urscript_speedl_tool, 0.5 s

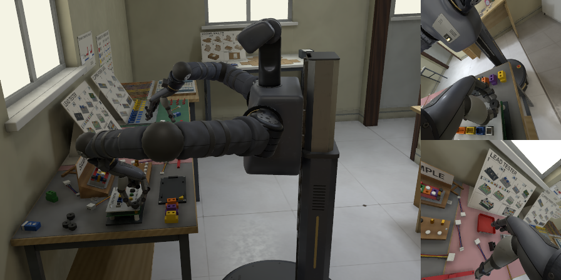R -222 487 1577, 0 100 0, -92 0 40, 96, tips 15 -12 123, 21 106 124, 4 106 125, -13 107 122, -28 104 102. L -248 588 1078, 0 100 -1, -91 0 -41, 16, tips 14 -30 124, 24 -62 126, 6 -61 125, -10 -43 56, -22 -42 51. Base. Camera 659, -1 35 94, 100 4 0

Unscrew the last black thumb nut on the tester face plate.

speedl(in_tool([0.000, 0.000, 0.000, 0.00, 0.00, 0.00]), a=5) # right
rq_move(0) # right
set_thumb([0.000, 0.000, 0.000]) # right
set_index([0.000, 0.000, 0.000]) # right
set_middle([0.000, 0.000, 0.000]) # right
set_ring([0.000, 0.000, 0.000]) # right
set_little([0.000, 0.000, 0.000]) # right
speedl(in_tool([0.000, 0.002, -0.001, -0.01, 0.00, -2.05]), a=5) # left
rq_move(251) # left
set_thumb([0.000, 0.000, 0.000]) # left
set_index([0.000, 0.000, 0.000]) # left
set_middle([0.000, 0.000, 0.000]) # left
set_ring([0.000, 0.000, 0.000]) # left
set_little([0.000, 0.000, 0.000]) # left
set_base([0.000, 0.000, 0.000])
